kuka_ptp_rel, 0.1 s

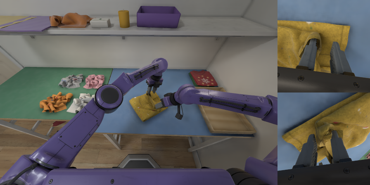R joints 117 64 56 130 -73 -53 57, 440 -133 50, 24 44 -87, -37 87 34, 30. L joints 97 -23 66 27 -28 -112 -78, 560 -91 50, -8 11 -99, 32 -94 -13, 30. Torso joints 604. Base. Head 0 50. Camera 127 -1 556, 64 0 -77, 0 -100 0

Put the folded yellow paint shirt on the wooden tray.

R: PTP_REL {A1 0.31, A2 0.64, A3 0.09, A4 -0.35, A5 1.10, A6 -0.61, A7 -1.08}
L: PTP_REL {A1 0.21, A2 1.16, A3 1.25, A4 1.55, A5 -1.38, A6 2.18, A7 -0.60}
